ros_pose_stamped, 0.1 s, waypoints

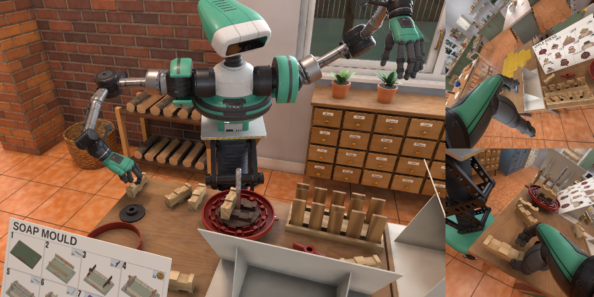R 304 -400 869, -19 6 -98, 30 96 1, 36, tips 15 21 125, 23 72 126, 7 72 125, -10 40 66, -21 39 59. L 412 431 1305, 0 0 -100, -100 0 0, 96, tips 15 12 123, 21 -106 124, 4 -106 125, -13 -107 122, -28 -104 102. Base. Camera 1321 -72 1598, -86 2 -51, 3 100 -2
right_pose: {position: {x: 0.3041, y: -0.3995, z: 0.8694}, orientation: {x: -0.149, y: -0.984, z: -0.018, w: 0.099}}
right_gripper: {position: 0.0361}
right_thumb: {thumb_x: 0.0152, thumb_y: 0.0209, thumb_z: 0.1247}
right_index: {index_x: 0.0234, index_y: 0.0723, index_z: 0.1256}
right_middle: {middle_x: 0.0067, middle_y: 0.0717, middle_z: 0.1249}
right_ring: {ring_x: -0.0098, ring_y: 0.0399, ring_z: 0.0660}
right_little: {little_x: -0.0212, little_y: 0.0391, little_z: 0.0594}
left_pose: {position: {x: 0.4124, y: 0.4311, z: 1.3054}, orientation: {x: -0.707, y: 0.708, z: 0.000, w: 0.001}}
left_gripper: {position: 0.0960}
left_thumb: {thumb_x: 0.0150, thumb_y: 0.0120, thumb_z: 0.1231}
left_index: {index_x: 0.0211, index_y: -0.1056, index_z: 0.1242}
left_middle: {middle_x: 0.0040, middle_y: -0.1062, middle_z: 0.1253}
left_ring: {ring_x: -0.0125, ring_y: -0.1069, ring_z: 0.1215}
left_little: {little_x: -0.0281, little_y: -0.1044, little_z: 0.1022}
base: {forward: 0.0000, left: 0.0000, turn_left: 0.000}

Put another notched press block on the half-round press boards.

right_pose: {position: {x: 0.3056, y: -0.3991, z: 0.8602}, orientation: {x: -0.149, y: -0.983, z: -0.017, w: 0.102}}
right_gripper: {position: 0.0403}
right_thumb: {thumb_x: 0.0152, thumb_y: 0.0189, thumb_z: 0.1247}
right_index: {index_x: 0.0234, index_y: 0.0743, index_z: 0.1256}
right_middle: {middle_x: 0.0067, middle_y: 0.0746, middle_z: 0.1259}
right_little: {little_x: -0.0218, little_y: 0.0401, little_z: 0.0586}
left_pose: {position: {x: 0.4127, y: 0.4313, z: 1.3058}, orientation: {x: -0.707, y: 0.707, z: 0.000, w: 0.000}}
base: {forward: 0.0001, left: 0.0001, turn_left: 0.000}
